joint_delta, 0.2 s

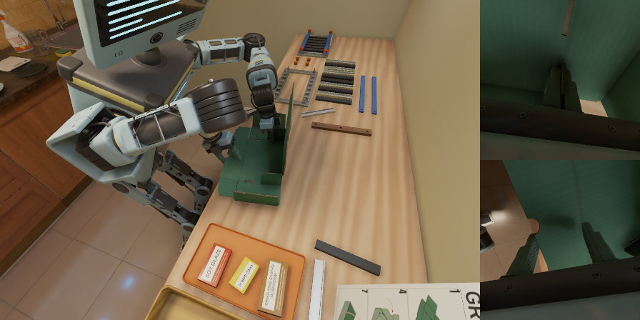R joints 140 -2 -122 135 65 -69 54, 320 -22 18, 42 0 -91, 91 -2 42, 60. L joints 111 35 -96 116 -110 80 -100, 469 119 16, 21 -3 -98, 5 100 -2, 2. Torso joints 406. Base. Camera 503 -587 677, -17 64 -75, 98 18 -7

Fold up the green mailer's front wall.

R532505513503501477498496 L485494490469496485478498 B500500500
